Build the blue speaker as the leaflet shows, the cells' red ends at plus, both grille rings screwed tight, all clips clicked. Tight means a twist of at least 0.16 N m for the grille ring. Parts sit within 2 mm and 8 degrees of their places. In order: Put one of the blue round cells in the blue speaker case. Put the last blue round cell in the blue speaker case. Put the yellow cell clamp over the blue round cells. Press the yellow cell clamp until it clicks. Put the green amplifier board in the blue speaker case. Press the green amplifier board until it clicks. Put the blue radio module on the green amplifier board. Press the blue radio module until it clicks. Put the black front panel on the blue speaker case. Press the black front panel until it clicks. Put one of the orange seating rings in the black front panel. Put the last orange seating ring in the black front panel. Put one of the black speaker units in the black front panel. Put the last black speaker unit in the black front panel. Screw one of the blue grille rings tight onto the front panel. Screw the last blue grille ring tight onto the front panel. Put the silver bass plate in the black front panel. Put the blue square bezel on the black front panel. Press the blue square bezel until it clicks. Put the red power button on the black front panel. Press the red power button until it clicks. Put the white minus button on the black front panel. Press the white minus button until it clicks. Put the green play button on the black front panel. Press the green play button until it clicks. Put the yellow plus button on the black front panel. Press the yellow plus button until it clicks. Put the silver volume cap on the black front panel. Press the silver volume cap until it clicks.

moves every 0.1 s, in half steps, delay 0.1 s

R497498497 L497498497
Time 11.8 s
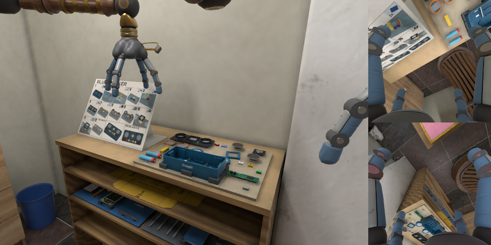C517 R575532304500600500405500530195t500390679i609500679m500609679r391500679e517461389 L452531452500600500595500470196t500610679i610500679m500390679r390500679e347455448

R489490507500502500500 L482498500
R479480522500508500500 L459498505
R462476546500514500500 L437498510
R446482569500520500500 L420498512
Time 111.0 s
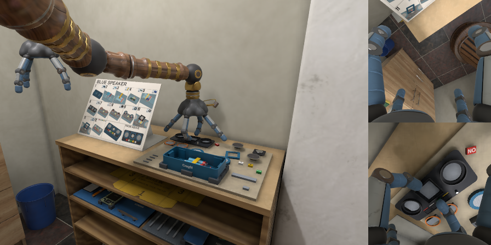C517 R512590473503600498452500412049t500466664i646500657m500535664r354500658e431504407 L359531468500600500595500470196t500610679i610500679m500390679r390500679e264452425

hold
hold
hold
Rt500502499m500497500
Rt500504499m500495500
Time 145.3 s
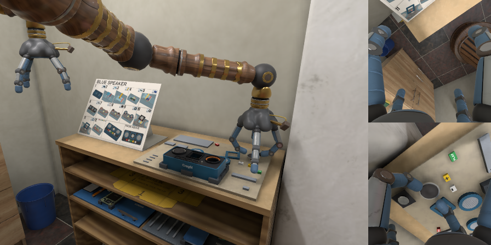C517 R565589426500600500404500530046t500467663i646500657m500533663r354500657e465499408 L359531468500600500595500470196t500610679i610500679m500390679r390500679e264452425

hold
R500502497
hold
hold
Rt500504500m500495500
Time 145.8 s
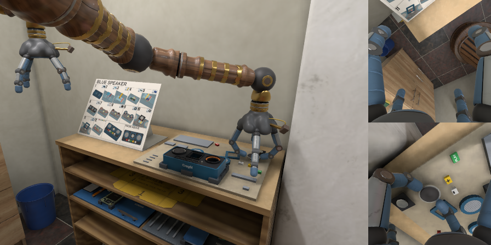C517 R565590426500600500404500530046t500467663i646500657m500533663r354500657e465500408 L359531468500600500595500470196t500610679i610500679m500390679r390500679e264452425

hold
Rt500503500
Rt500499499i500500501m500498498r501500501
Rt500500498i497500503m500496497r504500504
Ri494500505r505500505
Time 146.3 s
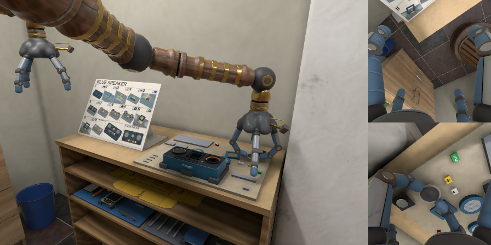C517 R565590426500600500404500530042t500469663i646500657m500530663r355500658e465500408 L359531468500600500595500470196t500610679i610500679m500390679r390500679e264452425

R501492496t500504498i492500506m500494498r507500506
R499480494t500504499i492500506m500495499r506500505
R483470489500498500500i494500505
R458462476500496500500i495500504m500495498r504500503
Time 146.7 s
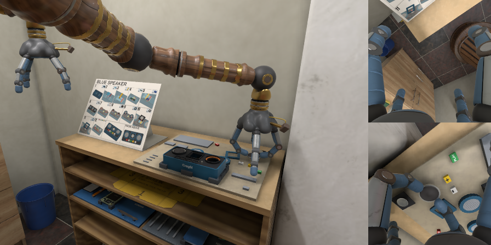C517 R565588425500600500404500530039t500470662i637500664m500528662r362500664e462498409 L359531468500600500595500470196t500610679i610500679m500390679r390500679e264452425

R434460464500494500500i495500503m500495497e427496507
R415464456500492500500
R407468452500490500500
R407468449499490502500r502500501
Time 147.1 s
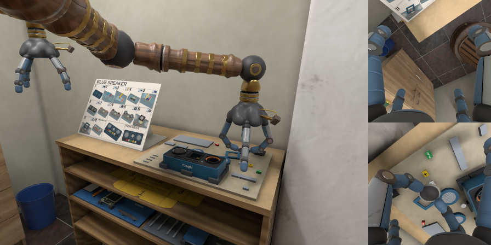C517 R552580418500600501403500525039t500470663i632500668m500528663r365500666e448497410 L359531468500600500595500470196t500610679i610500679m500390679r390500679e264452425

R411472450499490502500
R416478454499492502500
R432492462497494503500r502500501
R458508476497496503500
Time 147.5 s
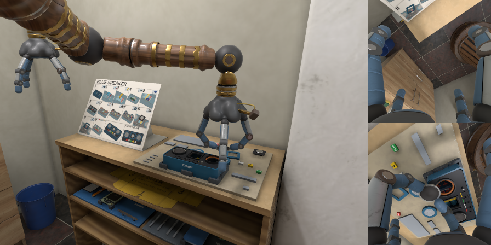C517 R531574408501600502402501518039t500470663i631500668m500528663r367500667e427495409 L359531468500600500595500470196t500610679i610500679m500390679r390500679e264452425

R482522488
R495526493
R501522496
R501518498
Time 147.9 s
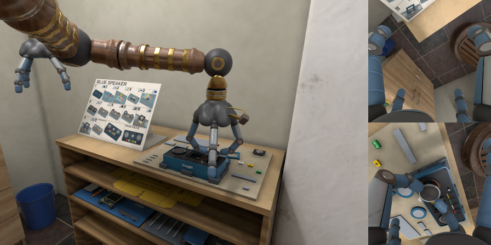C517 R525578405500600501401500516039t500470663i631500668m500528663r369500668e422497407 L359531468500600500595500470196t500610679i610500679m500390679r390500679e265452425

R500514497
hold
hold
hold
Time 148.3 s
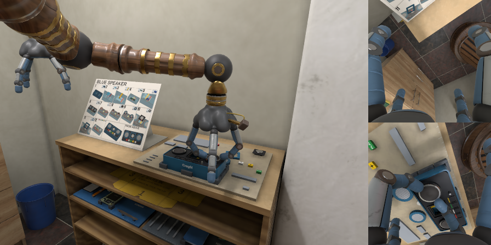C517 R525581405500600500401500516039t500470663i631500668m500528663r369500668e422498407 L359531468500600500595500470196t500610679i610500679m500390679r390500679e264452425

R501500498
R500502500
R500502500
hold
hold
